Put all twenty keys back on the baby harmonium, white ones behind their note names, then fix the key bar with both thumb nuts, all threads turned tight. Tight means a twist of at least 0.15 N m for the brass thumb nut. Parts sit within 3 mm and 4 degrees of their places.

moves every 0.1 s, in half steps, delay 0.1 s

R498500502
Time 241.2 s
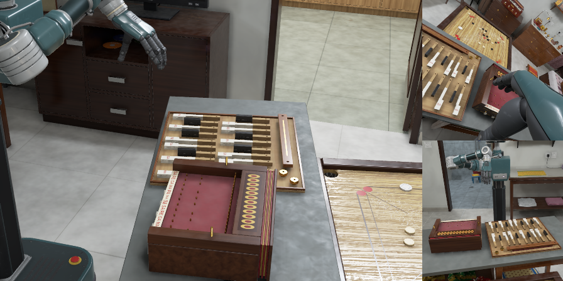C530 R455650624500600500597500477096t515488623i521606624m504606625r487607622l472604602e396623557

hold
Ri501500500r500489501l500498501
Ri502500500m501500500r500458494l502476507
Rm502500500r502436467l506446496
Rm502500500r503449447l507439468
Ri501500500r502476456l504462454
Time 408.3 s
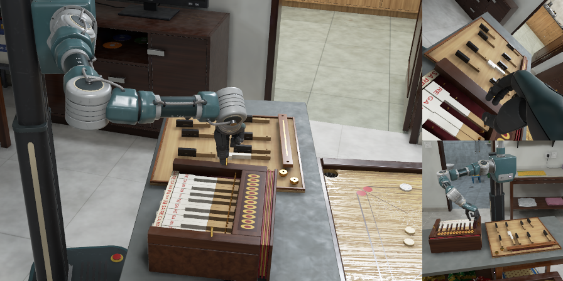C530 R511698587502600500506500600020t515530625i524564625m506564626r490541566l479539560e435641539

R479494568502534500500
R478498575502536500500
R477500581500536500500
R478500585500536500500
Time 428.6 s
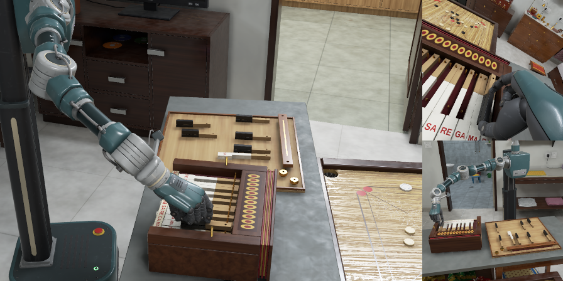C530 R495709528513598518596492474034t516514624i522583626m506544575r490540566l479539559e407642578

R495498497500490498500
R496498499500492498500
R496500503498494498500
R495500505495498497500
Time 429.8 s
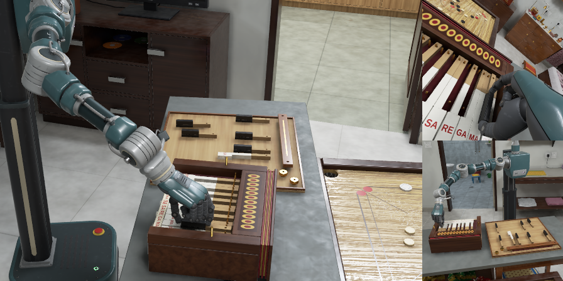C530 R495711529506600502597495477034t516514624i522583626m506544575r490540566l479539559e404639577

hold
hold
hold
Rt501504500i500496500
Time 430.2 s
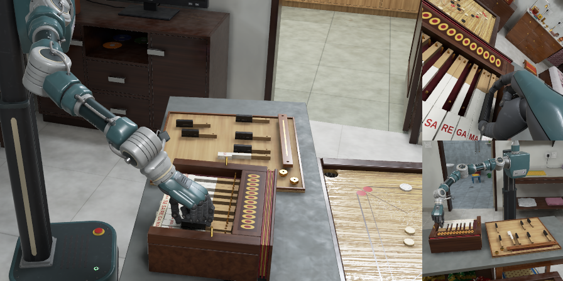C530 R495711529505600503597496477034t516514624i522583626m506544575r490540566l479539559e404640577

Rt500499500i500499500
Ri500501500
Rt500498500i500501500
Rt500498500i500502500
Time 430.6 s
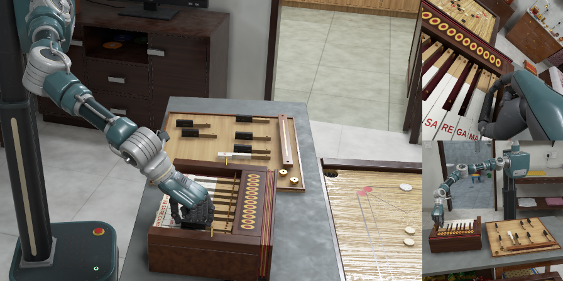C530 R495711529505600503597496477036t516513624i522585626m506544575r490540566l479539559e404640577

Rt500497500i500503500
hold
Rt500496500i498501500
Rt499496500i495499500
Rt499497500i495499500
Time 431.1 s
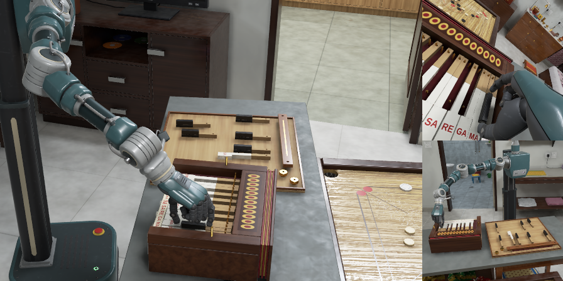C530 R495711529505600503597496477041t516509624i521587626m506544575r490540566l479539559e404640577

R499496504i496499500
R499492504
R499486504
R496476503i499500500
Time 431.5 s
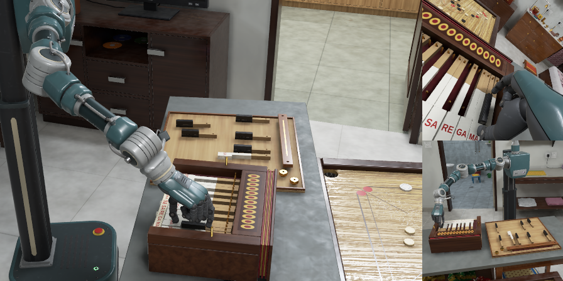C530 R495711529505600503597496477043t515507624i516586626m506544575r490540566l479539559e404639577

R496476503
R496484503
hold
hold
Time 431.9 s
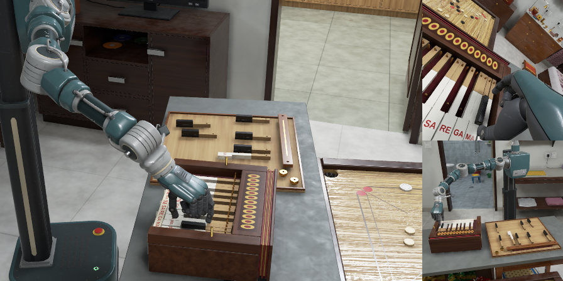C530 R495707529505600503597496477043t515507624i515586626m506544575r490540566l479539559e403638577

hold
hold
hold
R498498502
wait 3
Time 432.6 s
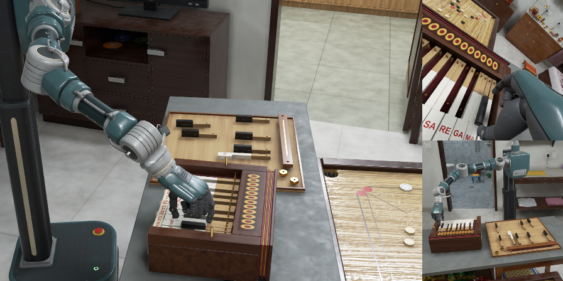C530 R495708529505600503597496477043t515507624i515586626m506544575r490540566l479539559e404638577

R502470526t500503500i500498500
R507446552t500504500m500500499
R511446579498498500500t501513500i501489500m500500497r500500498l500500498
R515466599t500501500i500500499m500499500r499500500l500500501
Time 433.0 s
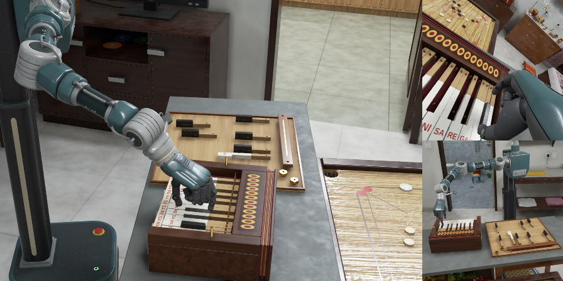C530 R497700538505600502597496477037t515512624i515583626m506544574r490540566l479539559e398633576

R521482610t500509499i500491499m500500499r500500499l500500499
R521494612500500502500t499495500i499504500m500500501r500500501l500500501
R519498612i500503500m500500501
R519500614500498500500
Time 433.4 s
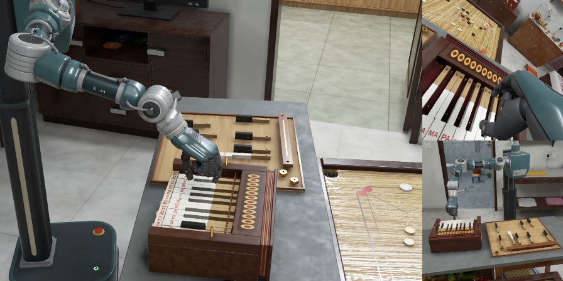C530 R501698561504600502598497478035t515513624i515581625m506544574r490540566l479539559e395630576

R519498614500498500500
R517500615
R519500612500500502500
R519500612
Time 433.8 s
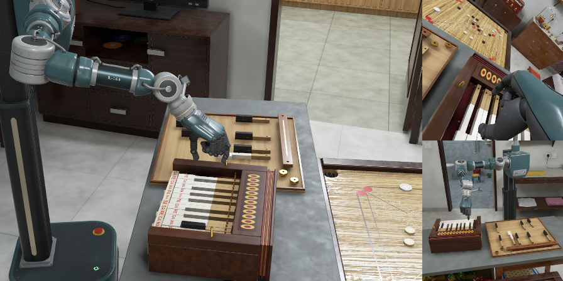C530 R505698585503600501598497479038t515511624i515583625m506543574r490540566l479539560e399633576

R519498612
R517498613498498500500
R519500612e553534513
R519504612
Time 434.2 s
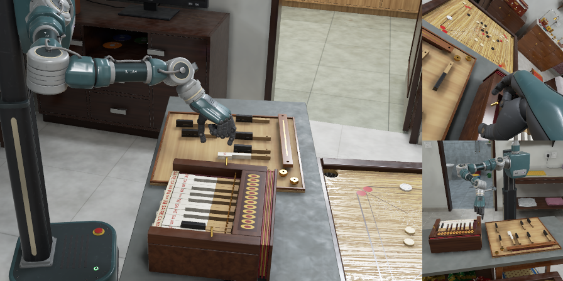C530 R509698609503600501598498480038t515511624i515583625m506543574r490540566l479539560e408640578

R519514612500498502500
R516532609
R515548599
R513562589498500500500
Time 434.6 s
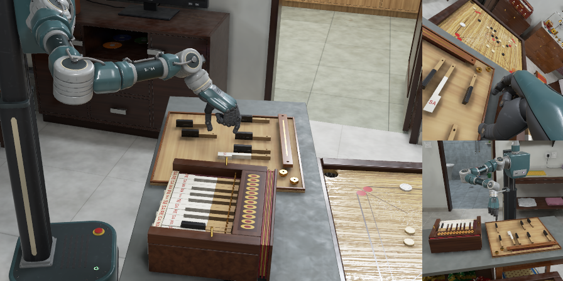C530 R513704631502600501598499481038t515511624i515583625m506543574r490540566l479539560e422650585

R511572579
R510576569e543542537
R504574550500498500500e527538530
R503564532e516532522
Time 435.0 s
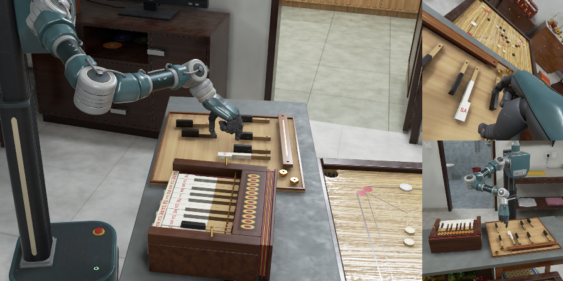C530 R516719646501600500598499481038t515511624i515583625m506543574r490540566l479539560e431659592

R498554514
R499538504
R498520500
hold
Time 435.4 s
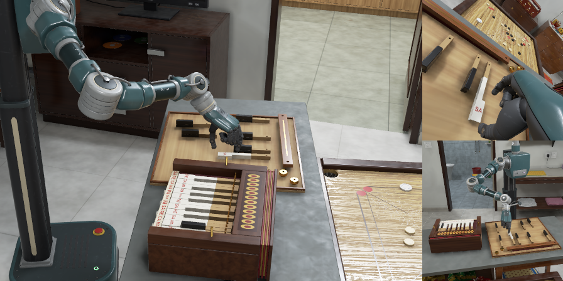C530 R516728647501600500598499482038t515511624i515583625m506543574r490540566l479539560e431663595

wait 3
R498500500
hold
hold
R498498500
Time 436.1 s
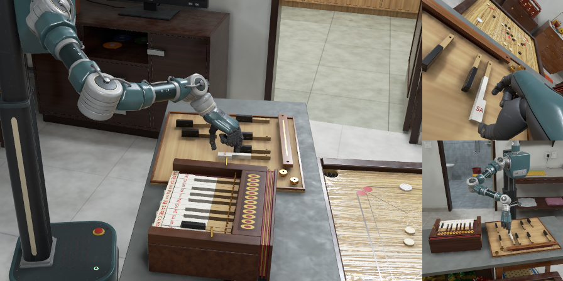C530 R516728647501600500598499482038t515511624i515583625m506543574r490540566l479539560e431664595

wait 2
R498510500
R500520500502500500500
R500526500
R498522500502500498500
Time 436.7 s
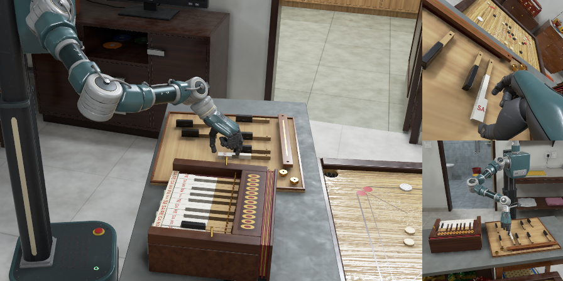C530 R516732647501600501598499482038t515511624i515583625m506543574r490540566l479539560e431665595

R496516501
R498506500
hold
R498500502
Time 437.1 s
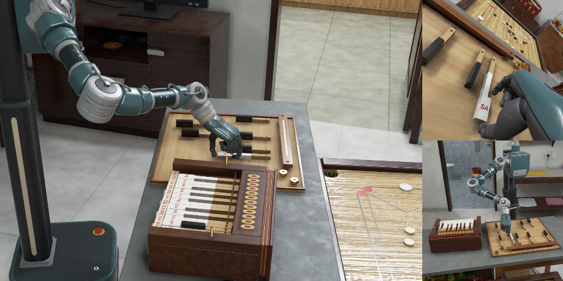C530 R516734647502600502598499481038t515511624i515583625m506543574r490540566l479539560e431666595

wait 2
Rt501509500i505493500
Rt502512500i505489500
Ri505490500
hold
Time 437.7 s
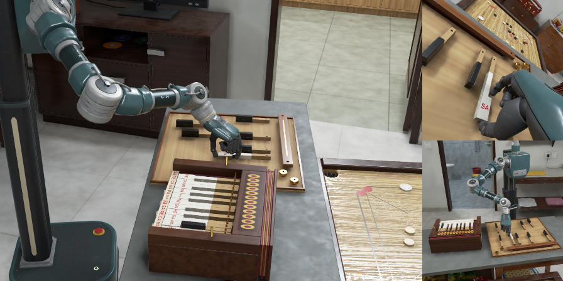C530 R516735647502600501598499481026t516519624i520576625m506543574r490540566l479539560e431666595

Rt500506500i501494500
Rt500508500i501492500
Rt500511499i500490499
Rt500513498i499488498
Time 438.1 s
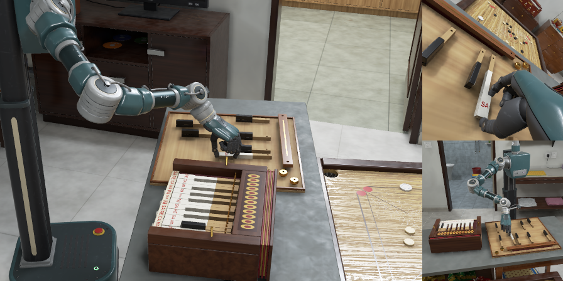C530 R516734647502600501598498481024t516520625i522575626m506543574r490540566l479539560e431666595

Rt500514497i498487497
hold
hold
hold
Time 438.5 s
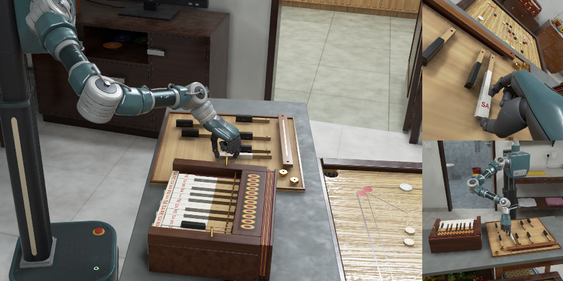C530 R516734647502600501598498481023t514520625i521574626m506543574r490540566l479539560e431666595

R498490502
R498478502
R498464502
R498458502
R498470502
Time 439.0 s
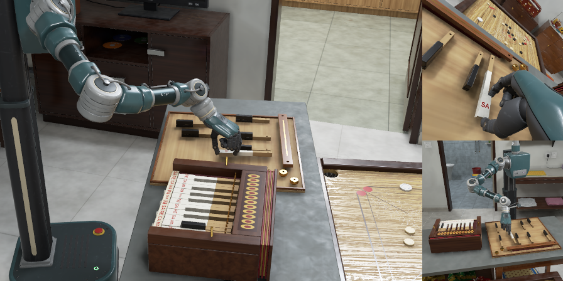C530 R516729647502600501598498481023t514520625i521574626m506543574r490540566l479539560e431664594

R498488500
hold
hold
R498480502
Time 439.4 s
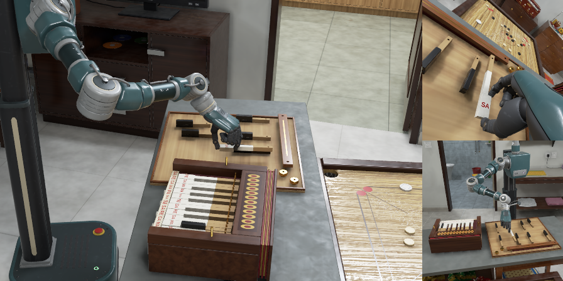C530 R516727647502600501598499482023t514520625i521574626m506543574r490540566l479539560e431663594

R498460500
R495442495
R489432484500502500500
R482424466502502500500e475454470
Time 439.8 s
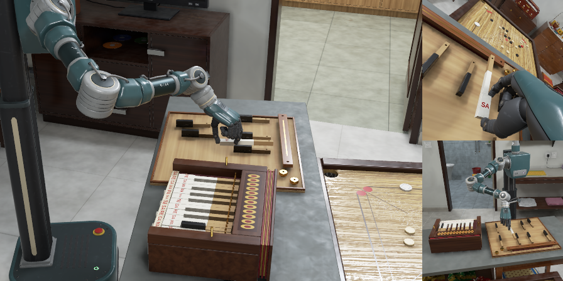C530 R516718646502600501598498481023t514520625i521574626m506543574r490540566l479539560e429659591

R473420448502504502500
R467422435502504502500
R463428427502504502500
R462440417504504499500
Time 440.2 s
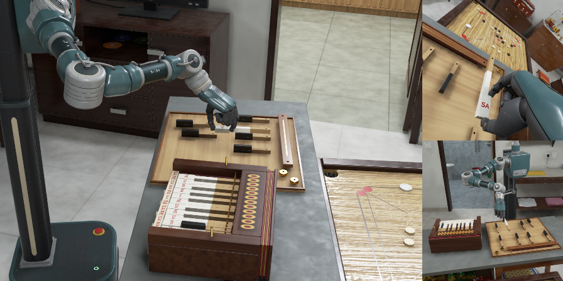C530 R510702634501600503598499479023t514520625i521574626m506543574r490540566l479539560e419647583

R457456412504504501500
R454474404502504502500
R453486402502504502500
R453494402504506501500
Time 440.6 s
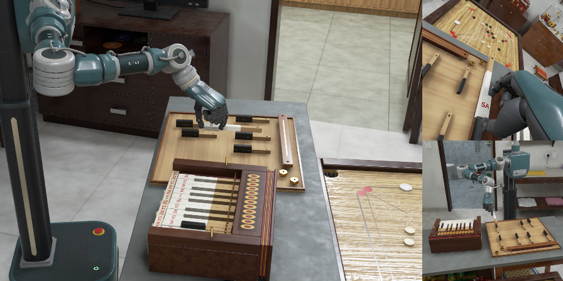C530 R501694614501600505597500476023t514520625i521574626m506543574r490540566l479539560e402636577

R453498402504506501500
R456504406502506500500
R459512416502506500500e453468500
R469528438e474488500
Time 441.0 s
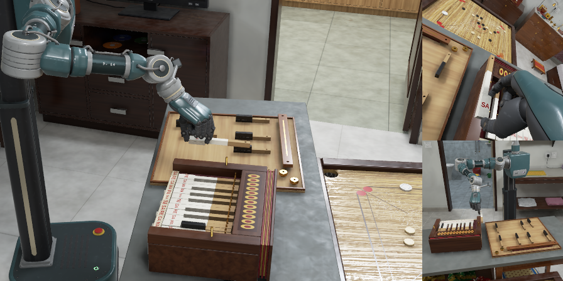C530 R492695593501600508596502471023t514520625i521574626m506543574r490540566l479539560e389626576

R480542465
R490544488
R495536497
R498518502
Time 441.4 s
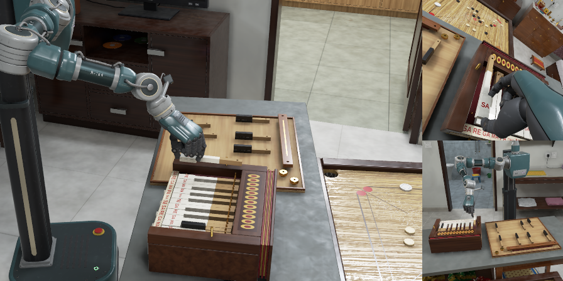C530 R489703586501600509596502470023t514520625i521574626m506543574r490540566l479539560e388626575

hold
hold
hold
R495504505
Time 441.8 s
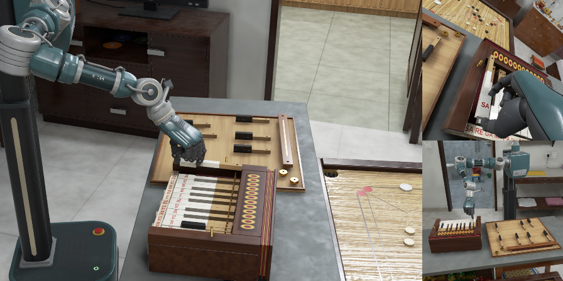C530 R489705586501600508595502470023t514520625i521574626m506543574r490540566l479539560e389626575

R493508507
R493514505
R496516503
R498512502
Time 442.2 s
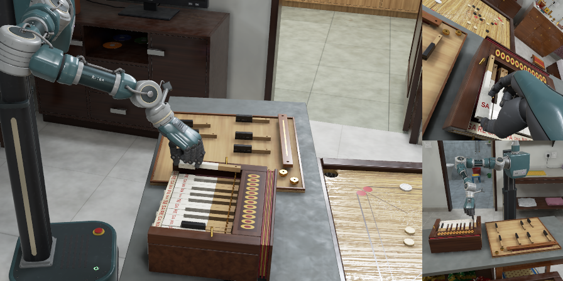C530 R488708587500600508595502470023t514520625i521574626m506543574r490540566l479539560e389627575

R500506502
R498504502
R498504502
hold
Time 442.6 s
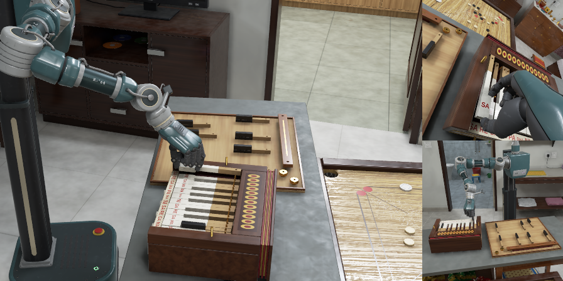C530 R489709587500600509595502470023t514520625i521574626m506543574r490540566l479539560e390627575

hold
R496498503
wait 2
R497500505502502500500
R497502509502504498500
R497508507501504496500
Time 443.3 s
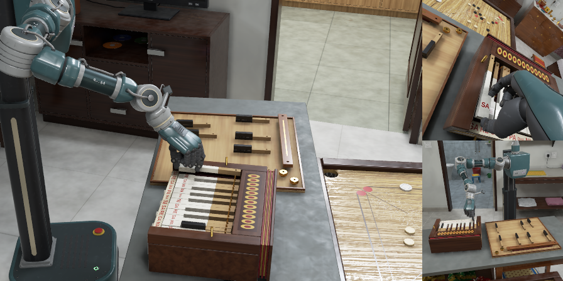C530 R488710587501600509595502469023t514520625i521574626m506543574r490540566l479539560e390627575

R497512505
R496514503499500496500
R496512503499498494500
R496508501
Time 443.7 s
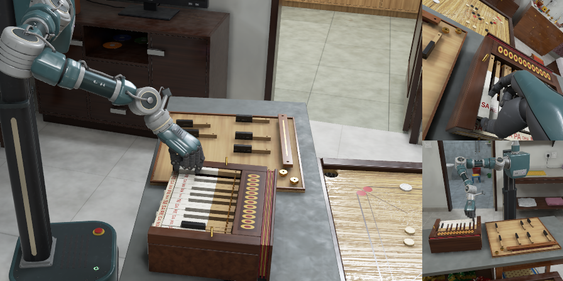C530 R488712588504599509595499469023t514521625i521574626m506543574r490540566l479539560e390627575

R496504499500498498500
hold
R498500502500502500500
R499500504500502500500
